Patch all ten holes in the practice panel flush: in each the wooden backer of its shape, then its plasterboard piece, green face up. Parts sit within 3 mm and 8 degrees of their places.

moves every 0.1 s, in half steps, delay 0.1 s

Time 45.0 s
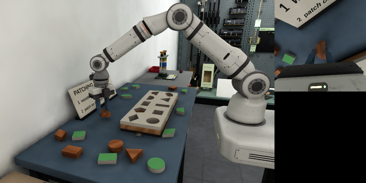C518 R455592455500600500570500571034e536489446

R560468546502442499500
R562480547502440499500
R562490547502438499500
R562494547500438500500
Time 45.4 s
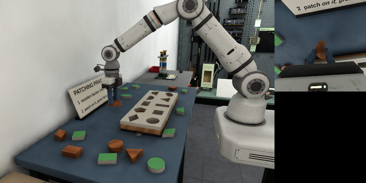C518 R467584464500600500537500593034e546479450

R562498547500438500500
R564498546502438499500
R562498547502438499500
R562498547502438499500
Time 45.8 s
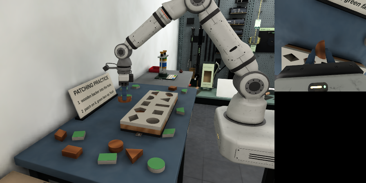C518 R480583473500600500492500600034e555473453

R563500548499440498500
R564500546499440498500
R562500547502438499500
R562500547502438499500
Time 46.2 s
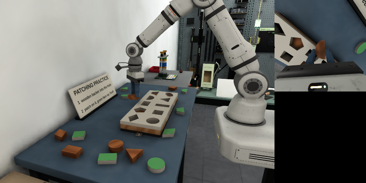C518 R493583483500600499451501587034e563469457

R562500547502438499500
R562502547500438500500
R556506543500444500500
R547510534502454499500
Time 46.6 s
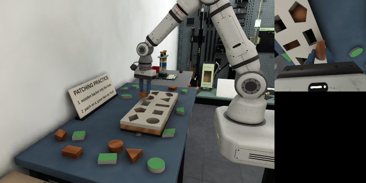C518 R506584493500600499418500557034e570466460

R530514523502470499500
R514514511502486499500
R506514504499494498500
R500508500500498500500
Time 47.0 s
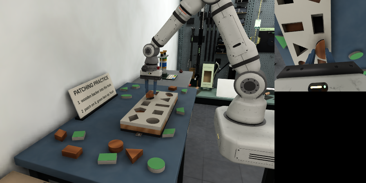C518 R513586498500600500407500536034e572465462

hold
hold
hold
hold
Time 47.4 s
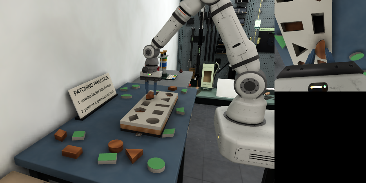C518 R513587498500600500406500535034e571466463

R500500500
R501502502
R501506502
R500510500
R502510499
R502510499
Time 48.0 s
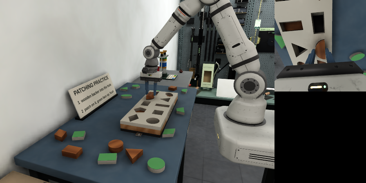C518 R513588498500600500406500535034e571466463

R500510500
R498510501
R500510500
R500510500
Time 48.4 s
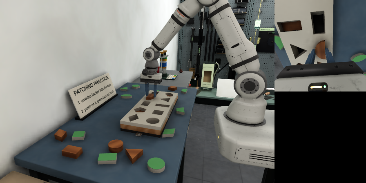C518 R513591498500600500406501535034e570467464

R502508499
R500504500
hold
hold
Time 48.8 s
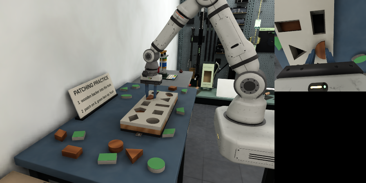C518 R514592498500600500406500535034e569467464

R500500500500500500510
R500500500500500500507
hold
hold
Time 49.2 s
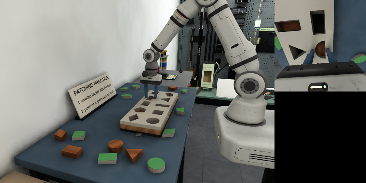C518 R513592498500600500406500535041e569468464

R497490504500504500517
R493474508500508500500
R481466519500520500500
R464470534500536500500
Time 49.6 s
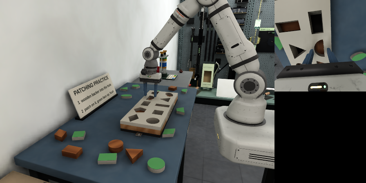C518 R512589499500600500408500539051e569467464

R450482551500550500500
R441492560500556500500
R439496561500558500500
R438498559500560500500
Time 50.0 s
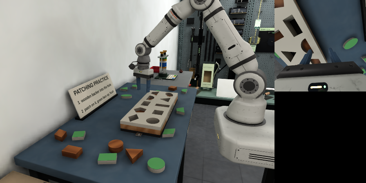C518 R502586510501600500428501569058e565471468

R438500559500560500500
R439502561501560502500
R439502561501560502500
R440504558500560500500
